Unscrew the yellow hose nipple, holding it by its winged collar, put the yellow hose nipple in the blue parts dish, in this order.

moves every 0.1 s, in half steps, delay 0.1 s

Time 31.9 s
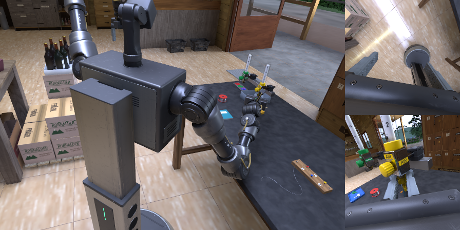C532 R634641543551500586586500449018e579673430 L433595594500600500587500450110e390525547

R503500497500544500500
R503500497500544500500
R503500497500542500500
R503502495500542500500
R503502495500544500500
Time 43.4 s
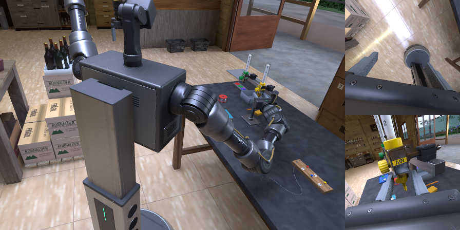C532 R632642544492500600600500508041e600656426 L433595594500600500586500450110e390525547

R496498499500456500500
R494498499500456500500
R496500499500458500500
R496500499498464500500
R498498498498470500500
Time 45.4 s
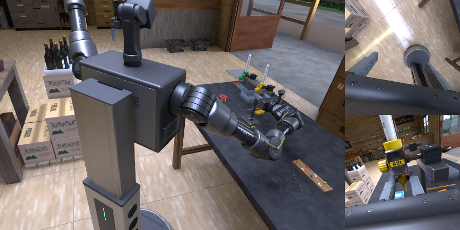C532 R631642544476501597597500524031e605647433 L433595593500600500586500450110e390525547

R504502501502544500500
R504502501500542500500
R504502501500542500500
R504502501500544500500
R504502499500544500500
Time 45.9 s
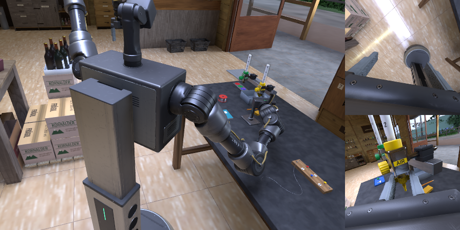C532 R632642544513500599599500487031e591664428 L432595594500600500586500450110e390525547

R504500499500544500500
R504500499500544500500
R504500499500544500500
R504500499500544500500
R503500497500544498500
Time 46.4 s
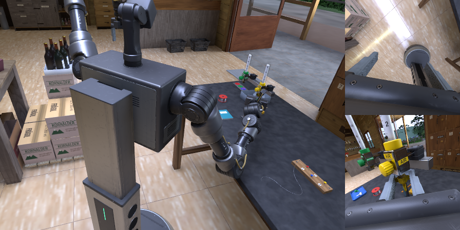C532 R634642543548500588588500452031e574675434 L433595594500600500586500450110e390525547

R503500497500542500500
R503500497500542500500
R503500497500544500500
R503502497500544500500
R503502497500544500500
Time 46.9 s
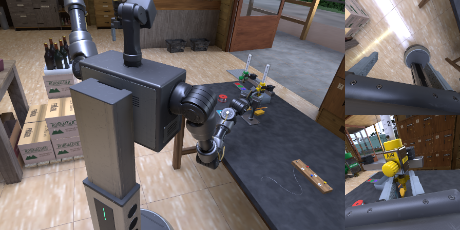C532 R635642542576500564564500424031e554680451 L433595594500600500586500450110e390525547

R503502495500544500500
R503504495500544500500
R503504495500544500500
R501506496500544500500
R501508496498544502500e491454570
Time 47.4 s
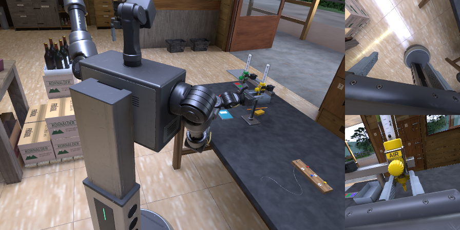C532 R635642541595499533533500405031e541673471 L432595594500600500586500450110e390525547

R501510496498542502500e508450564
R499510496498530502500e512462544
R500510498498516502500
hold
hold
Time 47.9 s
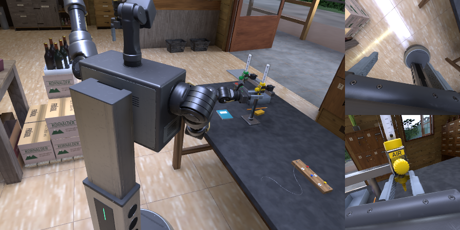C532 R635642540600499508508500400031e540663484 L432595594500600500586500450110e390525547

hold
R500508500500498502510
R500504500
R500502500498496502500
R500500500498492502500
R500498502500480502500
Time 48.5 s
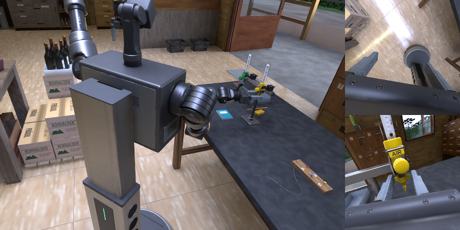C532 R635642541600500509509500400041e540664484 L433595594500600500586500450110e390525547

R498498502502466500500
R500500500500458500500
R500500502500456500500
R499500504500456500500
R497500505500456500500
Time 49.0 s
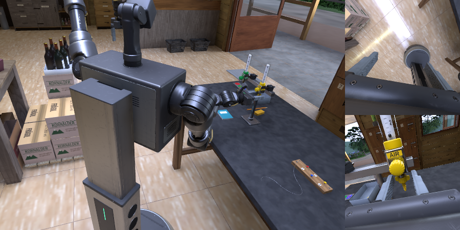C532 R635642541594500534534500406041e544673471 L432595594500600500586500450110e390525547

R497500505500456498500
R498498502502456498500
R498500502502456500500
R498500502500456500500
R497502503500456500500
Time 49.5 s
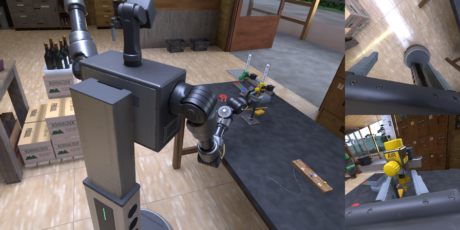C532 R634642543576499565565500424041e557679450 L432595594500600500586500450110e390525547

R497502503500456500500
R497502503500456500500
R497500503500454500500
R498500500500454502500
R498500500500454502500
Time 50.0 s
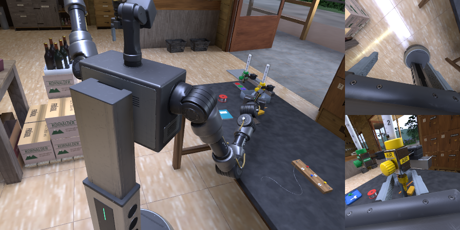C532 R633642543549499587587499451041e576675432 L433595594500600500586500450110e390525547

R498498500500454502500
R496498501500454500500
R496498501500456500500
R496498501500456500500
R496500501500456502500
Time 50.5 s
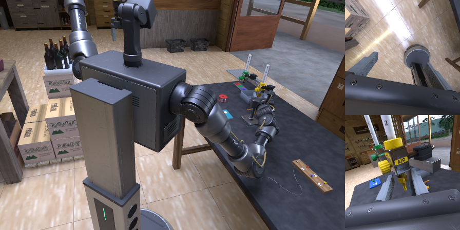C532 R632642544514500599599499486041e592664425 L433595594500600500586500450110e390525547

R496498499500456500500
R494500499500456500500
R496498499500456500500
R496500499498456500500
R496498499498458500500
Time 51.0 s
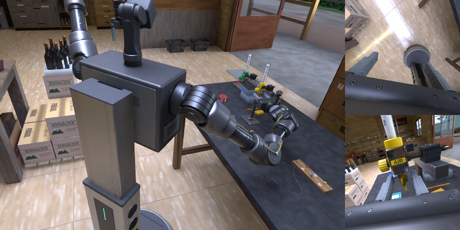C532 R631642544478500597597500522041e605649429 L433595594500600500586500450110e390525547

R496500499500464500500
R496500499500470500500
R496500499500476500500
R498496498498480500460
R500498498498484500500
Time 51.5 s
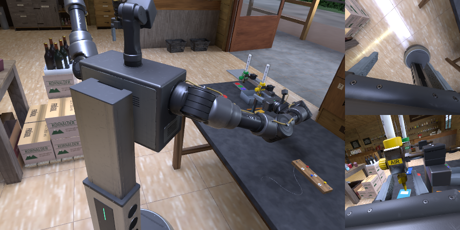C532 R630642543451499587587500549041e614627443 L433595594500600500586500450110e390525547

R502498498500490498500e503456540
R500502500500496498500
R498502502500504500500e497512497
R497502505500512500500e495546468
R497502505500518500500
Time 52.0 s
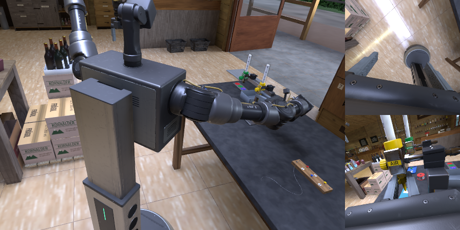C532 R630642543445500584584500555018e615619450 L432595594500600500586500450110e390525547

R498502502500520500500
R500502502500520500500e477584444
R501502504500526500500
R503502503500536500500
R503502503500544500500
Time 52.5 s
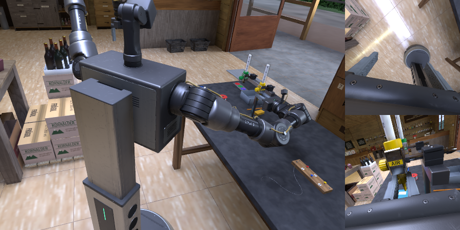C532 R631642543463500593593500537018e608643435 L433595594500600500586500450110e390525547

R505502503502544500500
R505502503502544500500
R505502503500542500500
R505502503500544500500
R504500501500544500500
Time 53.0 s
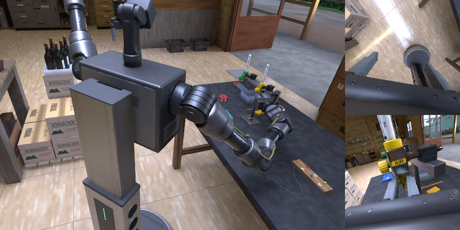C532 R632642543500501600600500500018e594662428 L432595594500600500587500450110e390525547

R504500501502544500500
R504500501502544500500
R504500501500542500500
R504500501500544500500
R504500501500542500500
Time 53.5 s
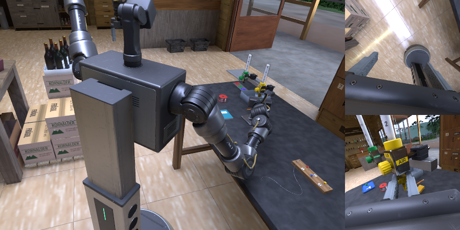C532 R633642543533500594594500467018e581672430 L432595594500600500587500450110e390525547

R504500499502544500500
R504500499502542500500
R504500499500544500500
R504500499500542500500
R503500497500544500500
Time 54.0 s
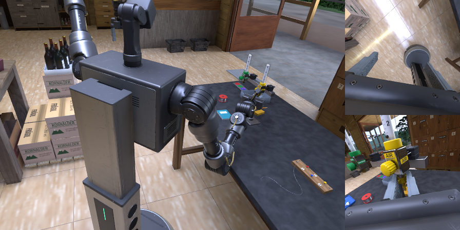C532 R634642543567500574574500433018e557680448 L432595594500600500586500450110e390525547

R503500497500544500500
R503502497500544500500
R503502497500544500500
R503504497500544500500
R503504497500544500500
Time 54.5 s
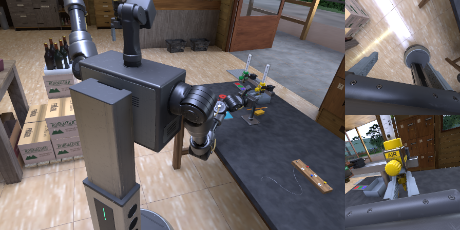C532 R635642542590500544544500410018e542675468 L432595594500600500586500450110e390525547

R503506495498542500500
R503508495498542502500e496452564
R501510496498542502500e510450561
R502510498498530502500
hold
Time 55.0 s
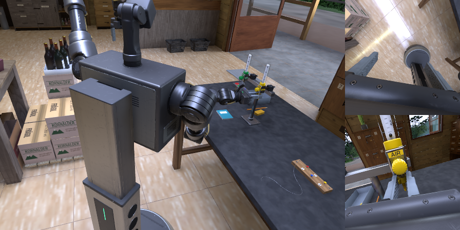C532 R635642541599499510510500401018e540664484 L432595594500600500586500450110e390525547

hold
hold
hold
R500506500500500502523
R500504500500498502500
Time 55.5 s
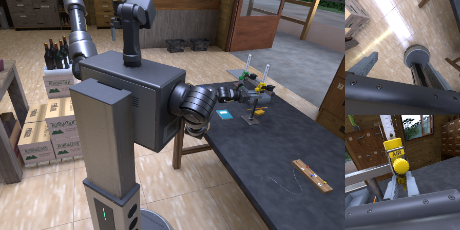C532 R635642540600499508508500400018e540663484 L432595594500600500586500450110e390525547

R500500500500496500500
R500494500500492500500
R500496502500478500500
R499496504500466500500
R500500502500458500500
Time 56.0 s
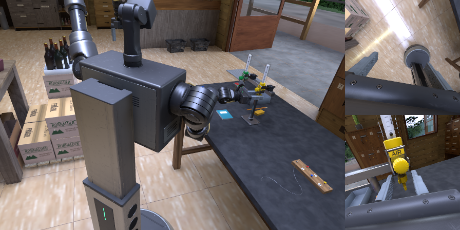C532 R635642541599500514514500401041e540666481 L432595594500600500586500450110e390525547

R500500502500456500500
R498500502500456500500
R497500505500458498500
R497500505500456498500
R499500504500456500500
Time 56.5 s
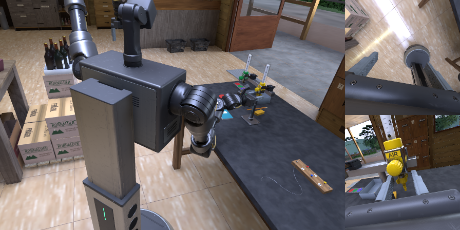C532 R635642542588500547547500412041e548676463 L433595594500600500586500450110e390525547

R498500502500456500500
R498500502500456500500
R498500502502456500500
R497500503500456500500
R497502503500456500500
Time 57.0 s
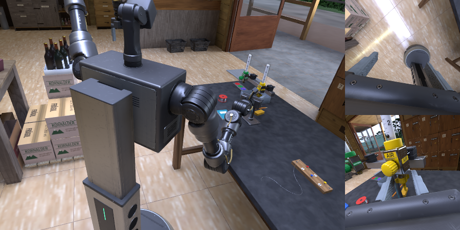C532 R634642543566500575575500434041e564679442 L433595594500600500586500450110e390525547

R497500503500454500500
R496500501500454502500
R496498501500454502500
R496500501500456502500
R497500503500456500500
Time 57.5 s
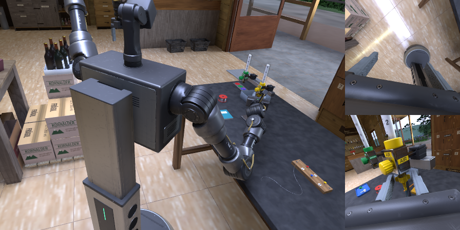C532 R633642543535500594594500465041e583671428 L433595594500600500586500450110e390525547

R496500501500456500500
R496498501500454500500
R496498499500454502500
R496498499500456502500
R496500499500456500500
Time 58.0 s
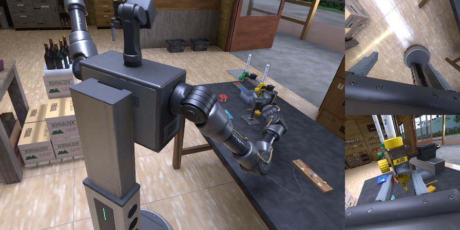C532 R632642544499500600600500501041e597659425 L433595594500600500586500450110e390525547

R496500501500456500500
R496498499500456500500
R494498499500458500500
R495498497500464500500
R496500499498472500500
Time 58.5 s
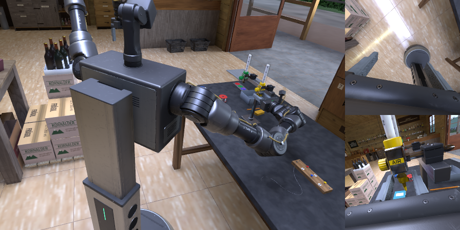C532 R631642544463500593593500537041e610640434 L433595594500600500586500450110e390525547

R496500499498476500500
R498498498500480498460
R502496498500484498500
R502500498498490498500e502456538
R500502500498496500500
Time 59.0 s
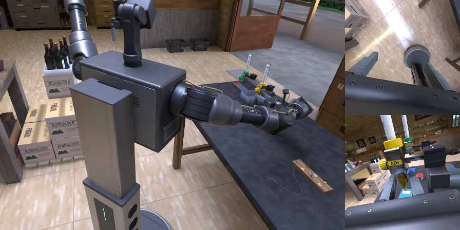C532 R630642543446500584584500554023e615621448 L433595594500600500586500450110e390525547

R498502502500504500500
R498502502500512500500e495544470
R497502503500516500500
R498502502500518500500
R500502500500520500500e477586444
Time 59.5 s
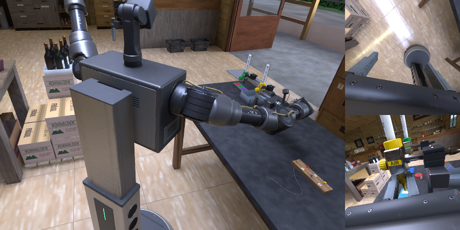C532 R630642543450500587587500550018e614625447 L433595593500600500586500450110e391525547

R500502502500528500500
R502502502500536500500
R502502502500542500500e444602443
R504502501500544500500
R505502503500544500500
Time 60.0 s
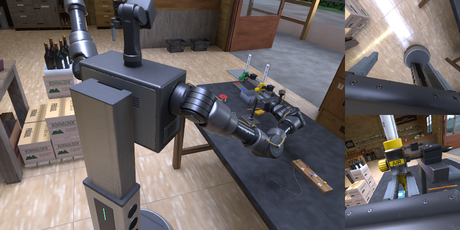C532 R631642543473500596596500527018e605648433 L433595593500600500587500450110e390525547

R504502501500544500500
R504502501500544500500
R504502501502544500500
R504502501502542500500
R504502501500544500500
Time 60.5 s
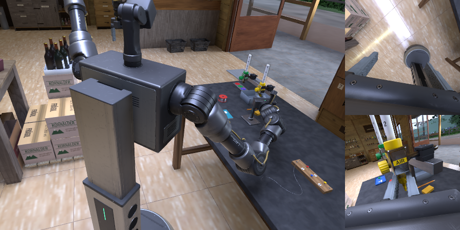C532 R632642543510500599599500490018e591664427 L432595594500600500586500450110e390525547

R504500499500544500500
R504500499500544500500
R504500499500544500500
R504500499500544500500
R504500499500544500500
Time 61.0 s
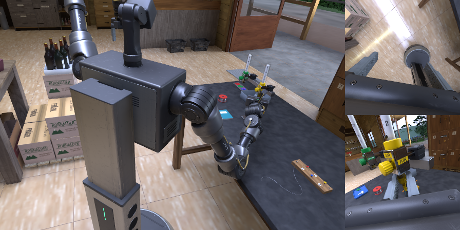C532 R633642543546500589589500454018e574676434 L433595594500600500586500450110e390525547

R504500499500544500500
R503500497500544500500
R503500497500542500500
R503500497500542500500
R503502497500544500500
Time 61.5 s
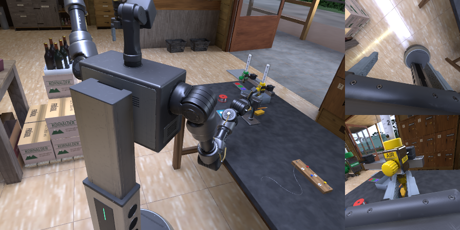C532 R634642542575500567567500425018e554680451 L433595594500600500586500450110e390525547

R503502497500544500500
R503502495500544500500
R503504495500544500500
R503506495500544500500
R501508496500544500500e494454567
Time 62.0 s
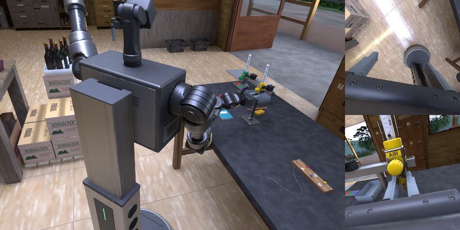C532 R635642541595500532532500405018e539671475 L432595594500600500586500450110e390525547

R501510496500542500500e510450561
R502510498498530500500e512464543
R500510498498514502500e504482520
hold
hold
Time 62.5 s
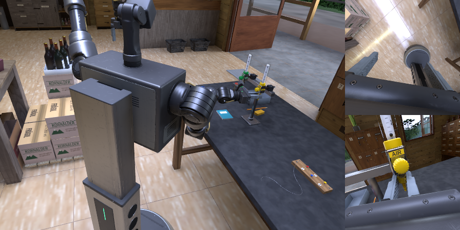C532 R635642540600499508508500400018e541663484 L432595594500600500586500450110e390525547

hold
R500506500498498502523
R500504500
R500502500500496502500
R500500500500492502500
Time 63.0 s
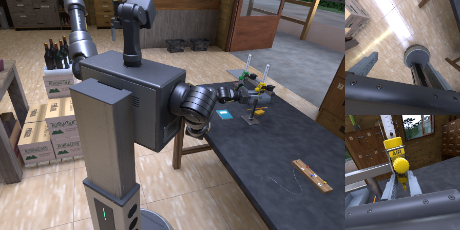C532 R635642541600500509509500400039e541664484 L433595594500600500586500450110e390525547

R500498500500480500500
R500498502500466500500
R500500502500458500500
R500500502500456500500
R499500504500456500500
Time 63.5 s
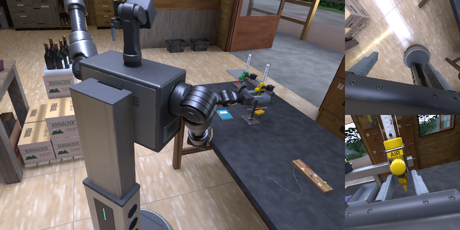C532 R635642541594500534534500406041e545673470 L433595594500600500586500450110e390525547

R497500505500456500500
R497500505500456500500
R498500502502456500500
R498500502502456500500
R498500500500456500500
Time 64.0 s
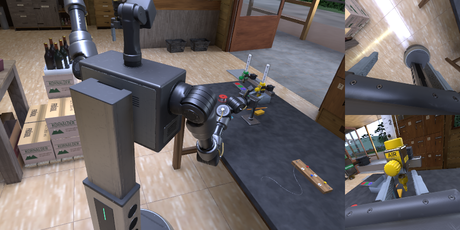C532 R634642543578500562562500422041e554678454 L432595594500600500586500450110e390525547

R497500503500456500500
R497500503500456500500
R497502503500456500500
R498502500500454500500
R496500501500454500500
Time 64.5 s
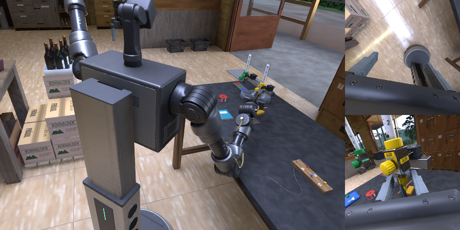C532 R633642543552500586586499448041e573676434 L433595594500600500586500450110e390525547

R496500501500454502500
R497498503500456502500
R497498503500456502500
R496500501500456500500
R496500501500454500500
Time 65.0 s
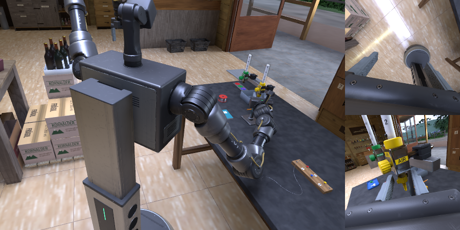C532 R632642544518500598598500482041e589666425 L433595594500600500586500450110e390525547

R496500499500456500500
R496498499500456500500
R496498499500456500500
R496498499500456500500
R496500499500456500500
